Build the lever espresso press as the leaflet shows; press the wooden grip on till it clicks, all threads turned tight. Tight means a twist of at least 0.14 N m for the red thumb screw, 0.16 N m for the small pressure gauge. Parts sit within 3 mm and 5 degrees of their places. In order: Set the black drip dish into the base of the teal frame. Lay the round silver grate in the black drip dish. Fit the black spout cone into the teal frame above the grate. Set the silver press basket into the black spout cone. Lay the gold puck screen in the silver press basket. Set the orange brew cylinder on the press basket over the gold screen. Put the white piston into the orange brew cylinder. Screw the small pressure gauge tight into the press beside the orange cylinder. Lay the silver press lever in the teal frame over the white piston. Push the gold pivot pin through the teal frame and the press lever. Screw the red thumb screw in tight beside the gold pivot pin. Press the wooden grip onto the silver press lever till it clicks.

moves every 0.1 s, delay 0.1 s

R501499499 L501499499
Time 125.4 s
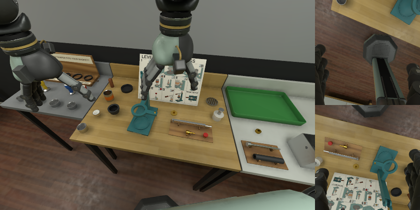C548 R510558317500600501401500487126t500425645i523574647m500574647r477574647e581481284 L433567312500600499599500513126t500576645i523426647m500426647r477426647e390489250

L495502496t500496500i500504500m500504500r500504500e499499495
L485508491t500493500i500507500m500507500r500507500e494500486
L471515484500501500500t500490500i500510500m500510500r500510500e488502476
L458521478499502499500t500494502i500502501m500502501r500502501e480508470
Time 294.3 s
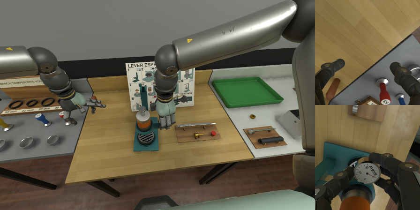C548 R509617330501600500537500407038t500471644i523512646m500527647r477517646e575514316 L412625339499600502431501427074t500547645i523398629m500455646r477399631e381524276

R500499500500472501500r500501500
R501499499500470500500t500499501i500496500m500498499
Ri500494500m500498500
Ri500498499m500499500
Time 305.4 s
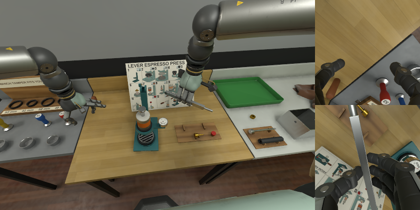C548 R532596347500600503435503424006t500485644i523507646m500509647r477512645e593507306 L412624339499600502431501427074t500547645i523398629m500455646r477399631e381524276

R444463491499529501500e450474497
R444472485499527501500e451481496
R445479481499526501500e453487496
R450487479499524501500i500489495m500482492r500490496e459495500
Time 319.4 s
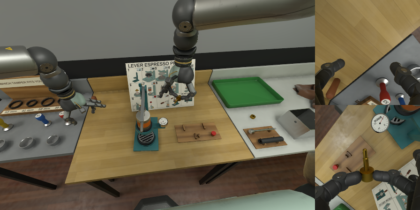C548 R524593344502599484421511560015t500482629i523579645m500515631r477578645e580503308 L412624339499600502431501427074t500547645i523398629m500455646r477399631e381523276

R481491519500537494500e466500506
R478494519500537494500e466506508
R475499516500535495500e463508508
R472502514500532495500e462509507
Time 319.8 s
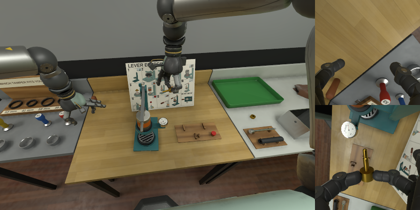C548 R515589353501599483466516592015t500482629i523579645m500515631r477578645e566502310 L412624339499600502431501427074t500547645i523398629m500455646r477399631e381523276

R475503508500520497500
R480504503501508499500
R490503499501502500500
hold
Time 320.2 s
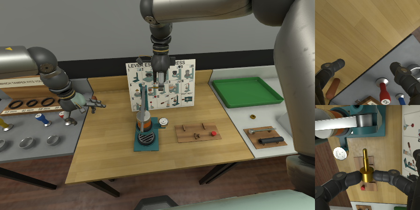C548 R504591357501598483497517598015t500482629i523579645m500515631r477578645e554506312 L412625339499600502431501427074t500547645i523398629m500455646r477399631e381523276

hold
hold
R501499499
hold
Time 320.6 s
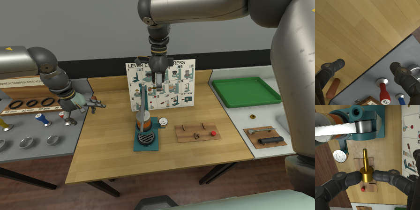C548 R503591357500599483498517598015t500482629i523579645m500515631r477578645e553506313 L412624339499600502431501427074t500547645i523398629m500455646r477399631e381523276

R499500499
R496501499
R494502499
R494502498
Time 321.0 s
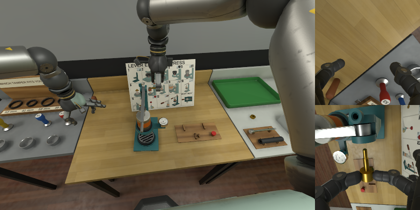C548 R502591357500599483497517598015t500482629i523579645m500515631r477578645e552506313 L412625339499600502431501427074t500547645i523398629m500455646r477399631e381523276

R495501498
R496500499
R497499499
hold
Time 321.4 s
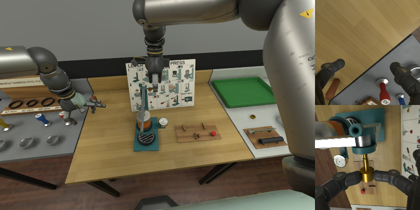C548 R499592357500599483497517598015t500482629i523579645m500515631r477578645e550507313 L412625339499600502431501427074t500547645i523398629m500455646r477399631e381523276

hold
hold
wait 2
R502499498
hold
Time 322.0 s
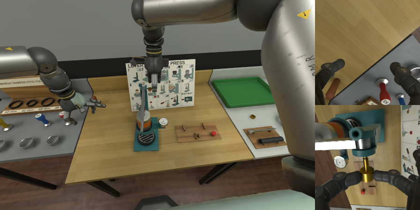C548 R498592357500599483497517598015t500482629i523579645m500515631r477578645e549508313 L412625339499600502431501427074t500547645i523398629m500455646r477399631e381523276

hold
hold
R497499498
R492499498
R489500498
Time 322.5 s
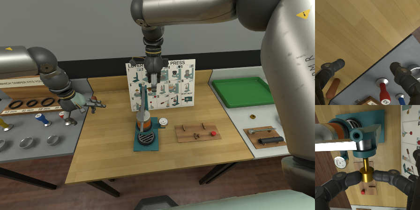C548 R497592357500599483497517598015t500482629i523579645m500515631r477578645e549508313 L412624339499600502431501427074t500547645i523398629m500455646r477399631e381523276

R489500498
R489499499
R491499499
R493500498
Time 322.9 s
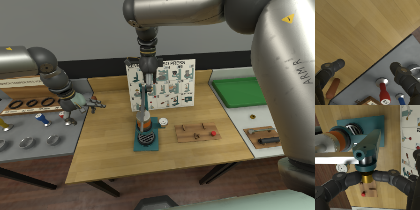C548 R492592357500599483497517599015t500482629i523579645m500515630r477578645e544509313 L412624339499600502431501427074t500547645i523398629m500455646r477399631e381524276

hold
hold
hold
R501500499t500503499m500495498
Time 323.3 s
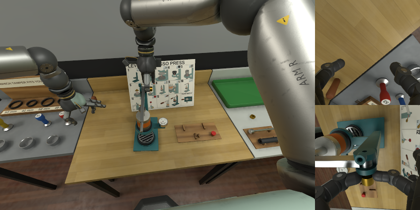C548 R491592357500599483498517599015t500482629i523579645m500515630r477578645e542509312 L412625339499600502431501427074t500547645i523398629m500455646r477399631e381524276

R503500499t500499500m500499500
Rm500501500
R503500499t500499500
R507500499t500499500m500502500
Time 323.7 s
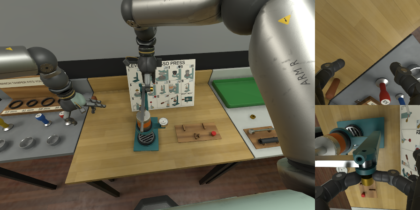C548 R492592357500599483497517598015t500482629i523579645m500515631r477578645e543509312 L412625339499600502431501427074t500547645i523398629m500455646r477399631e381524276

R511499499t500498500m500502500
R514499498t500496500m500504500
R514500498t500503500i500524484m500498500r500525484
R513501499t500506500m500495500
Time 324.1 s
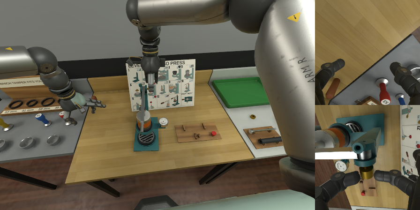C548 R496592357500599483497517598020t500479629i523579645m500518631r477578645e546508313 L412625339499600502431501427074t500547645i523398629m500455646r477399631e381523276

R510501499m500495500
R506501498t500505500m500495500
R504502498t500498500m500495500
R502502499t500497500m500495500
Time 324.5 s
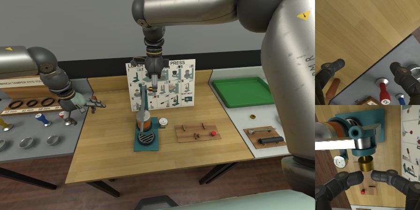C548 R499592357500599483497517598009t500485629i523602630m500512631r477602630e550508313 L412625339499600502431501427074t500547645i523398629m500455646r477399631e381523276

R502502499m500495500
R501501499m500495500
Rt500502499m500498499
R499500498t500505498i500497503m500496497r500497503
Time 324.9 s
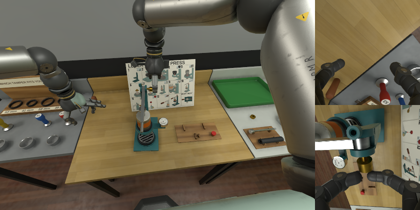C548 R499593357500599483497517598006t500482629i523602629m500506631r477602629e550509314 L412625339499600502432501427074t500547645i523398629m500455646r477399631e381523276

R499500498t500504500i500500499m500498500r500501500
R498499498t500505501
R497499498t500501500i500501499m500500501
R496499498t500502499i500501499m500497498r500499501
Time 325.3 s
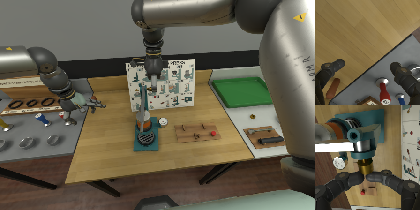C548 R498593357500599483498517598001t500486629i523599632m500505631r477602630e549509314 L412624339499600502431501427074t500547645i523398629m500455646r477399631e381523276

R495500499t500503497i500498502m500494495r500496504e489500498
R494500499t500504497i500494504m500493495r500492506
R493499498i500493505r500492506
R493499498i500494505m500495497r500494505
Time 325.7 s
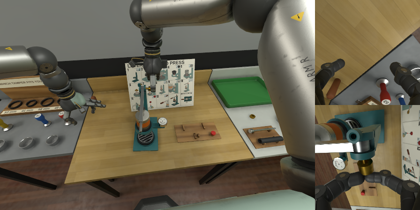C548 R497593357500599483498517598000t500487628i523595635m500503629r477596635e547508313 L412624339499600502431501427074t500547645i523398629m500455646r477399631e380523276

Ri500493504r500493504
Ri500493504r500493504
Ri500494504r500494504
Rt500503499i500493504r500493504
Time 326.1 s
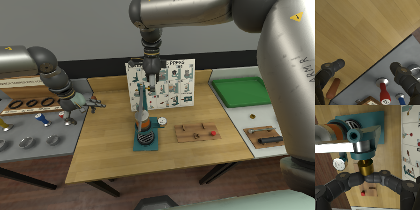C548 R496593357500599483498517598000t500487627i523587641m500502628r477588640e547508313 L412624339499600502431501427074t500547645i523398629m500455646r477399631e380523276

R498500499
R500500499i500497501r500496502
R501499499i500498501r500497501
R502499498m500497498r500497501
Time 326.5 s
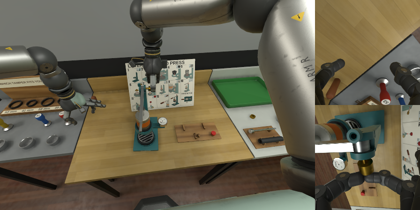C548 R497593357500599483498517598000t500487628i523581644m500502628r477582643e548508313 L412624339499600502431501427074t500547645i523398629m500455646r477399631e380523276

R502499498t500499499i500504498m500502499r500504498
R503499499t500492502i500513492m500513501r500514492
R504499499t500488502i500518488m500520502
R505500499t500488502i500516488m500520502r500513491
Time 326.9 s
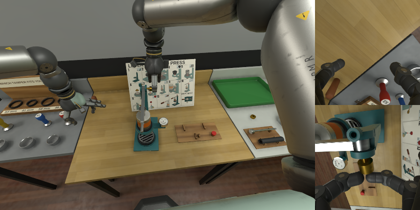C548 R499593357500599483497517598006t500484628i523588640m500508629r477589640e550508313 L412624339499600502431501427074t500547645i523398629m500455646r477399631e381523276

R505501499500498503500t500492501i500511491m500512501r500511491
R504501499500497506500t500496500r500509493
R503501499500497507500
R501501498500497506500
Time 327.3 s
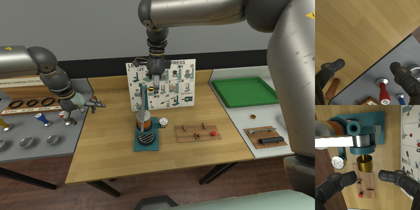C548 R500594357495598483494517598031t500475629i523601630m500524630r477602630e554508314 L412624339499600502431501427074t500547645i523398629m500455646r477399631e381523276

R498500498500498504500
R496500498
R494500498
R492499498
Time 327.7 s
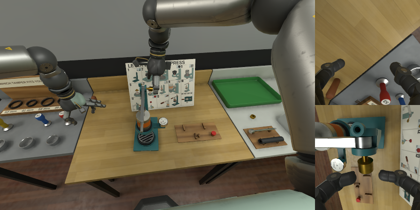C548 R498594357491598483490517598032t500474629i523602629m500524630r477603629e558509315 L412624339499600502431501427074t500547645i523398629m500455646r477399631e381523276

R492499498
R494499499
R497499499
hold
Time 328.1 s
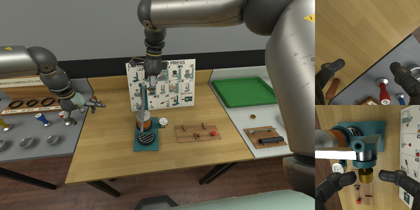C548 R495594357491598482490517598032t500474629i523602629m500524630r477603629e555510315 L412624339499600502432501427074t500547645i523398629m500455646r477399631e381523276

R501499498
hold
Rt500503500m500499501
R501500498m500499500
R501501498t500504498i500499502m500495498r500498501
Rt500503500i500501500m500497500r500500499
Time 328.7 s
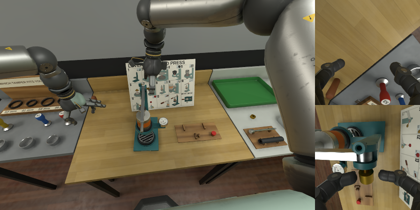C548 R494594357491598483490517598030t500476629i523602629m500523631r477603629e554510315 L412624339499600502431501427074t500547645i523398629m500455646r477399631e381523276

R502500498t500503500m500496500r500501499
Rt500503501m500496501
Rt500503500m500496500
Rt500503500m500495500
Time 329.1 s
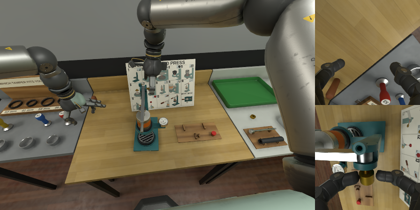C548 R494594357491598483490517598022t500479629i523603629m500519630r477603629e555510315 L412624339499600502431501427074t500547645i523398629m500455646r477399631e381523276

Rt500499499m500495500
Rt500501499m500497499r500498501
Rt500504497i500497503m500493496r500495505
Rt500507497i500493505m500490494r500494505
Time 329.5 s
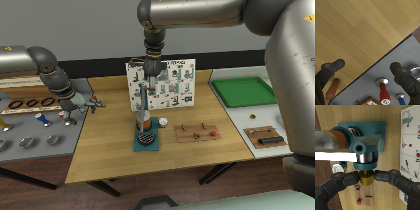C548 R494594357491598483490517598019t500479629i523602630m500516631r477602629e555510315 L412624339499600502431501427074t500547645i523398629m500455646r477399631e381523276

Ri500492507m500491495r500494505
Rt500507497i500494505m500490495r500494505
Rt500507497i500493505r500494505
Ri500493505r500493505
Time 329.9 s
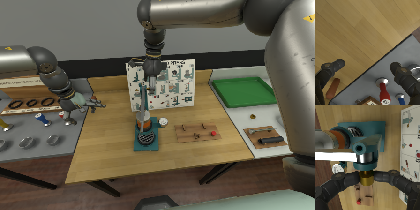C548 R494594357491598483490517598016t500481628i523595636m500515630r477596635e555510315 L412624339499600502431501427074t500547645i523398629m500455646r477399631e381523276

Rr500493505
Ri500495503r500496503
R502499499500500499500i500497502r500497502
R502499499500500497500r500499500
